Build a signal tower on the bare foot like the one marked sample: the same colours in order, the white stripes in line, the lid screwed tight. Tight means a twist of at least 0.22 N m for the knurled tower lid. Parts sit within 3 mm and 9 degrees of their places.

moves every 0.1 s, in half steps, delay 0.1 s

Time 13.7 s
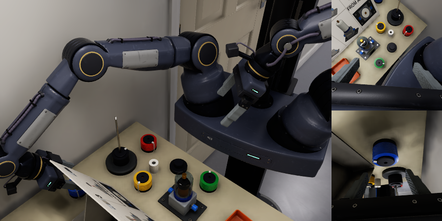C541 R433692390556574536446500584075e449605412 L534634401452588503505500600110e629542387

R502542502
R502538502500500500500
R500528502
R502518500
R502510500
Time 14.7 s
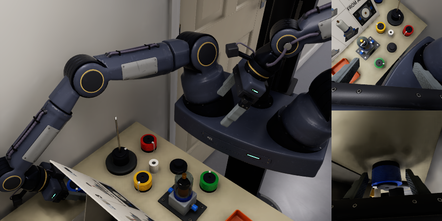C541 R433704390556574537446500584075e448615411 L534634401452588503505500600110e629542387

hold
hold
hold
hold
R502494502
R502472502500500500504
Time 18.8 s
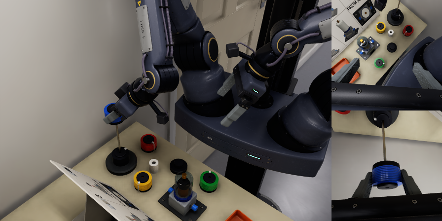C541 R460653416440574530456500410055e485546445 L535634401452588503505500600110e629542386

R500546502
R500564500
R500576500
R500576500
R500576500
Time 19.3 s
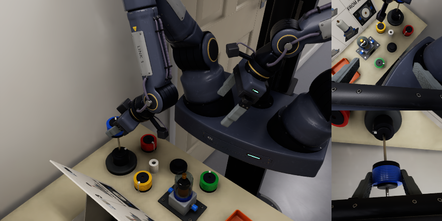C541 R460668417440574530456500410055e479553430 L535634401452588503505500600110e629542386

R500576500e464564427
R500576500
R500572500
R500554502
R500534502
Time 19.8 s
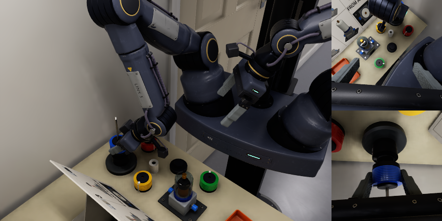C541 R460688417440574530456500410055e471569412 L535634401452588503505500600110e629542386

R500518502
R500512502
hold
hold
R500502500500500500531
hold
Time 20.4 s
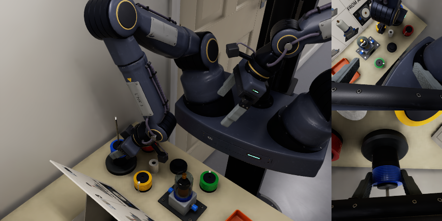C541 R460691417440574530456500410055e469574407 L535634401452588503505500600110e629542386

hold
hold
hold
hold
hold
R502500502
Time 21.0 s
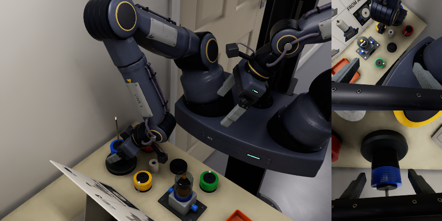C541 R460692416440574530456500410086e469575407 L535634401452588503505500600110e629542386

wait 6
R500500502
hold
hold
hold
R517480495
R534458486
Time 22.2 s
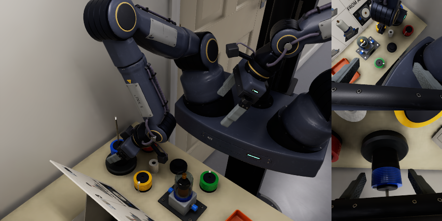C541 R460692417440574530456500410086e469575407 L535634401452588503505500600110e629542386

R550438476497502496500
R561432476494508491500
R565428478488522482500
R564432482483536473500
R561432487475544466500
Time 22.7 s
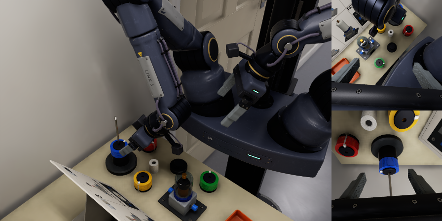C541 R474676411450581531447499415086e477561416 L535634401452588503505500600110e629542386

R554432494471544463500
R547428501464542462500
R538430505460538463500
R530434507459536465500
R523436506455532466500
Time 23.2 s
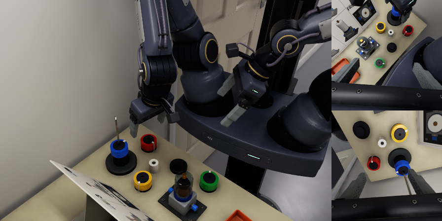C541 R486657410491599512419499442086e488544459 L535634401452588503505499600110e629542386

R521440504454530470500
R519440503450530473500
R520442496449532475500
R521444490447532477500
R521448484448532481500
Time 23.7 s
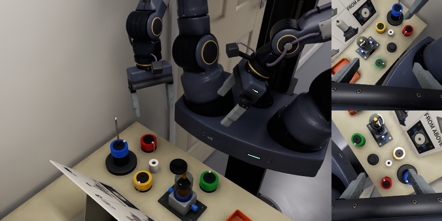C541 R491643410510596472407499464086e511544483 L535634401452588503505499600110e629542386

R521456480453532486500
R519470480464526491500
R515482483474518493500
R508492490487510496500
R503498495
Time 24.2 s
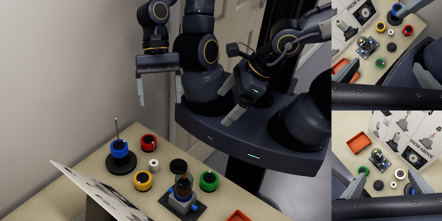C541 R495635406509580440401500486086e526551499 L535634401452588503505500600110e629542386

hold
hold
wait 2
B498500496
B492501485
B482502468
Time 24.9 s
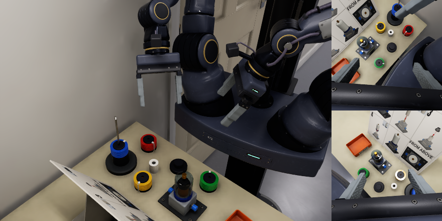C541 R495635405508579440401500487086e527551500 L535634401452588503506500600110e629542386

B473503453
R505498505498500500500 B466504440
R503498504 B462506432
B460506428
B461506428
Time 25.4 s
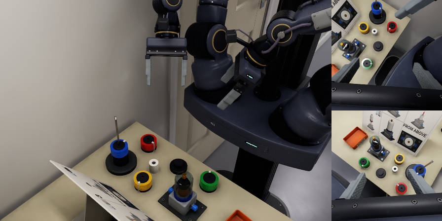C541 R499635430497579439400500504086e547552518 L537634419453588511523500597110e628542388

B464505434
B468505441
B476503457
B484502472
hold
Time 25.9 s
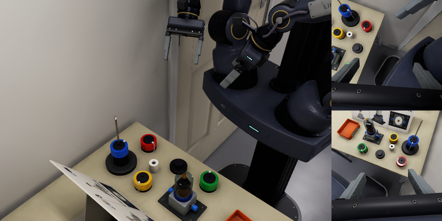C541 R511635461483579441404500527086e578552535 L546634441457588522544500590110e626542390

hold
hold
hold
hold
L496516489495506493476
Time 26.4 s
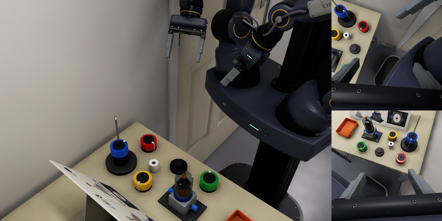C541 R511635461483579441404500528086e578552535 L546634442457588522545500589110e626542390

L489536474491514483500
L480556459485522472500
L477568451480526467500
L476574446475532466500
L475576444474536468500
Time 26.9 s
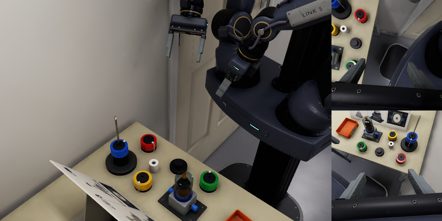C541 R512635461483579441404500528086e578552535 L543644435475595517557500582086e610541390

L477576441472538471500
L479576441471538475500
L481572441469538477500
L481574441468542480500
L481572441468540482500
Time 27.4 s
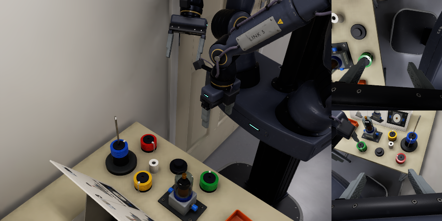C541 R511635461483579441404500528086e578552535 L536666418505600493583499556086e574551392

L483572440466538484500
L485570442465536486500
L486562450466530490500
L490552459472524493500
L493536471481516497500
